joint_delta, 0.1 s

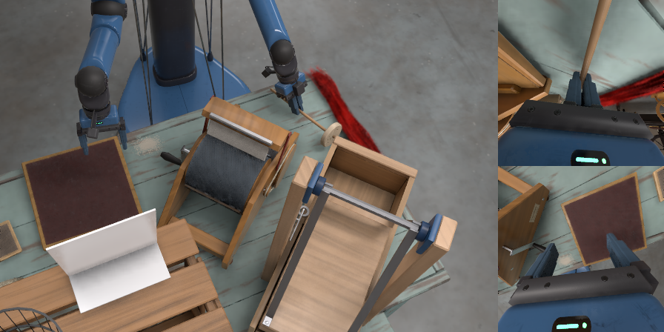R joints 18 6 107 3 -97 169, 503 -342 888, 27 -4 -96, -11 -99 1, 92. L joints 5 -14 86 -14 -46 28, 414 284 679, 43 21 -88, -44 90 0, 8. Torso joints 706. Camera 1345 -327 2336, -41 21 -89, 31 95 8

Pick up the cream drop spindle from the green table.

R500499501500500500460 L478463626504409500492
